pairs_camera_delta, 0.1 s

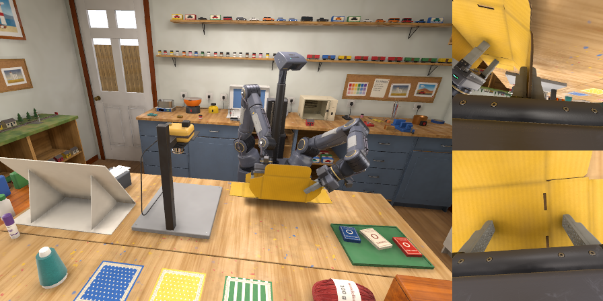R 191 188 1136, -6 100 -5, -100 -6 8, 110. L 343 167 969, -71 57 41, -10 49 -86, 2. Base. Camera 627, 3 -92 -39

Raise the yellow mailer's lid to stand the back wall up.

R: position x=-1 y=+10 z=+5 rotation rx=+0.6 ry=+0.6 rz=-0.1 | L: position x=+3 y=-32 z=+19 rotation rx=-3.0 ry=+0.3 rz=+0.4 grip=-2 | base forward=+0 left=+0 turn_left=+0.0
